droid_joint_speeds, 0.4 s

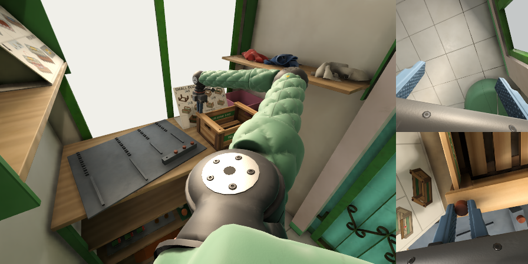R joints 76 108 -88 83 95 -79 -73, 374 -1014 167, 0 0 -100, -74 67 0, 19. L joints -15 77 -3 137 58 -91 60, 456 467 51, 6 16 -98, 25 -96 -14, 110. Torso joints 701. Base. Head -72 34. Camera 81 -84 659, 26 -79 -56, -95 -31 0

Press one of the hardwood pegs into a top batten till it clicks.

[-0.01, 0.00, -0.02, 0.00, 0.01, 0.03, 0.00, 1.00, 0.00, 0.00, 0.00, 0.00, 0.00, 0.00, 0.00, 0.00, 0.000, 0.000, 0.000, 0.000, 0.00, 0.00]
